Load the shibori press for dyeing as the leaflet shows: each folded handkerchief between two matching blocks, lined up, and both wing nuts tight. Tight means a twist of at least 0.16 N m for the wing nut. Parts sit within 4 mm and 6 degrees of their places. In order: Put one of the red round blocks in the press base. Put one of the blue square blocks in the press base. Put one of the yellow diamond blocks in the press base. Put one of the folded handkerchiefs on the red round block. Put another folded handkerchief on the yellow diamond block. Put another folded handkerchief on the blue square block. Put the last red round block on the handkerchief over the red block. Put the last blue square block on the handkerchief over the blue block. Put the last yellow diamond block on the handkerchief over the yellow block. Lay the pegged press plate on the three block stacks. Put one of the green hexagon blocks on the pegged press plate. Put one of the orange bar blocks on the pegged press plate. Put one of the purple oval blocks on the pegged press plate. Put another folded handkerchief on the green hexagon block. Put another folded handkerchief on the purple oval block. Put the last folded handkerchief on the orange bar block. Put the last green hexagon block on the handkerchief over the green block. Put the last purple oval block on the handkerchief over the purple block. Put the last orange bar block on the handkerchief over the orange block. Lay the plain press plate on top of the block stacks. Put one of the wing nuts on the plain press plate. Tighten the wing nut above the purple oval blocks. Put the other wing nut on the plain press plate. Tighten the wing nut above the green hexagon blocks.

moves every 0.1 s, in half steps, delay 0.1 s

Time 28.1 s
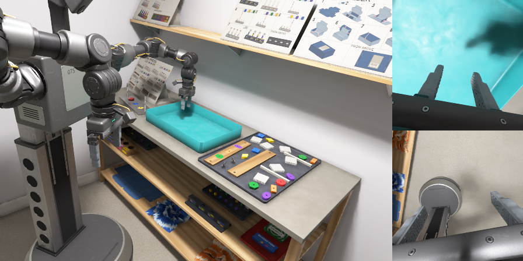C526 R445609425500600500478500403110e400521386 L500657650500600500557500582049e444573665

L529500482
L530502480500496500500
L536502476
Re500502500 L563500459500492500500e565502464
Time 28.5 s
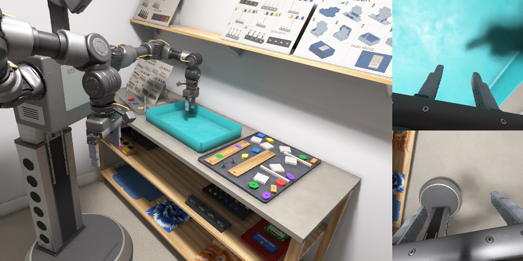C526 R445609425500600500478500403110e400521386 L506657646500600500555500584049e451576663

L593500437500490500500e597494443
Re498500499 L619496422501486498500e618478419
L620498420502488501500e615468405
L612502423502490501500e608468398
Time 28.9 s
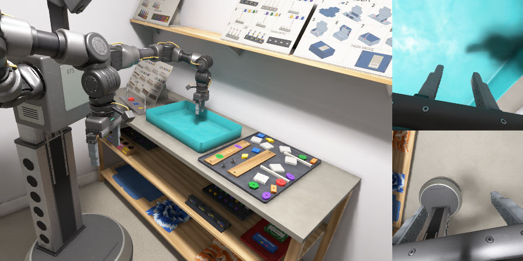C526 R445608425500600500478500403110e400522386 L523657634500600499549501587049e468575651

L609500426501492498500e599470383
L605498431501492498500e590484377
L598498437e580502371
L574504447
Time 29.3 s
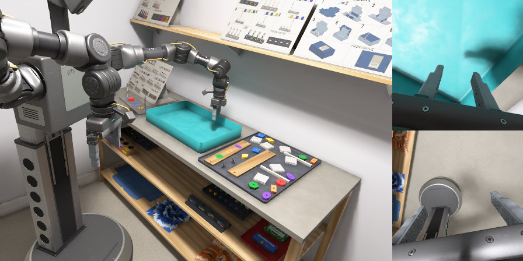C526 R445609425500600500478500403110e400522386 L546657619499600500543500590049e489569627

L549506466
L521502485
hold
L499500502
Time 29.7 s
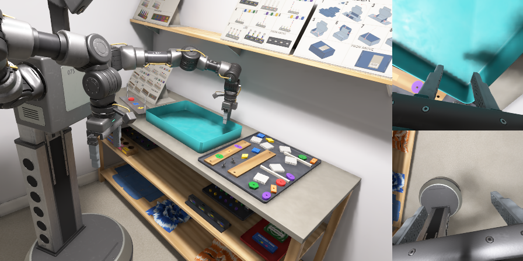C526 R445609425500600500478500403110e400522386 L558657610499600500542500591049e499572608

hold
L501502498
hold
hold
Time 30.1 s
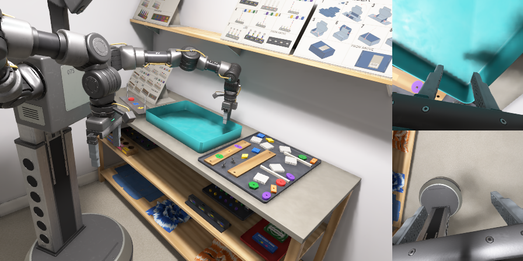C526 R445609425500600500478500403110e400522386 L558657610500600500542500591049e499572608

hold
hold
hold
B504500498
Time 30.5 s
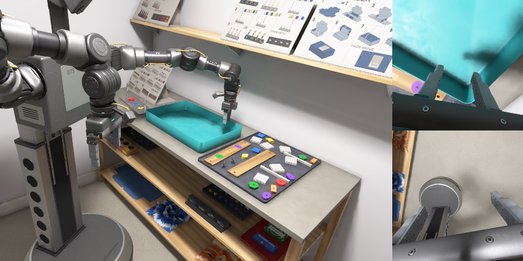C526 R445609425500600500478500403110e400522386 L558657611500600500542500591049e499572608

B516500490
B532499480
L508504492 B544499471
L511506489 B551498468
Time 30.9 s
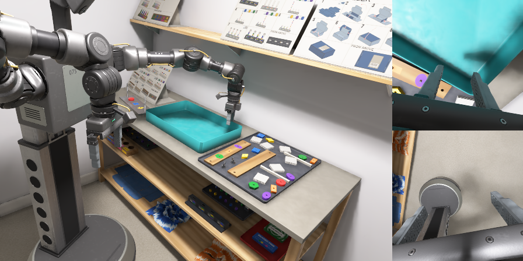C526 R447608422501600499475500403110e403522382 L566656604500600500545500589049e507572602

R505504493 B551498468
B544499473
B531499483
L492494510 B514500492
